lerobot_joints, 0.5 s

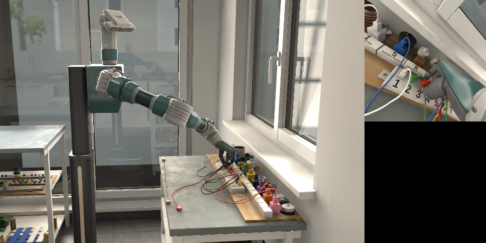R joints 71 33 -101 90 30 -58 84, 612 -77 855, 4 0 -100, 100 -6 4, 3, tips 14 34 124, 16 59 125, 7 45 62, -10 43 56, -22 42 51. Torso joints 767. Base. Camera 186 -1806 1434, 11 97 -20, 99 -11 1
{"j1.pos": 70.7, "j2.pos": 33.2, "j3.pos": -100.7, "j4.pos": 89.6, "j5.pos": 30.4, "j6.pos": -57.9, "j7.pos": 84.5, "grip.pos": 3, "thumb_x.pos": 13.6, "thumb_y.pos": 34.4, "thumb_z.pos": 124.1, "index_x.pos": 16.1, "index_y.pos": 59.2, "index_z.pos": 125.5, "middle_x.pos": 6.8, "middle_y.pos": 45.0, "middle_z.pos": 62.2, "ring_x.pos": -10.5, "ring_y.pos": 43.4, "ring_z.pos": 55.7, "little_x.pos": -21.9, "little_y.pos": 41.5, "little_z.pos": 50.8, "t1.pos": 766.6, "forward.pos": 0.0, "left.pos": 0.0, "turn_left.pos": 0.0}

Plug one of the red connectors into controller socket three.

{"j1.pos": 69.3, "j2.pos": 32.9, "j3.pos": -101.4, "j4.pos": 87.8, "j5.pos": 29.8, "j6.pos": -56.5, "j7.pos": 84.4, "grip.pos": 0, "thumb_x.pos": 19.6, "thumb_y.pos": 70.0, "thumb_z.pos": 106.3, "index_x.pos": 22.8, "index_y.pos": 24.0, "index_z.pos": 106.5, "middle_x.pos": 6.8, "middle_y.pos": 45.1, "middle_z.pos": 63.5, "ring_x.pos": -10.7, "ring_y.pos": 43.6, "ring_z.pos": 55.3, "little_x.pos": -21.4, "little_y.pos": 41.5, "little_z.pos": 50.9, "t1.pos": 766.6, "forward.pos": 0.0, "left.pos": -0.1, "turn_left.pos": 0.0}
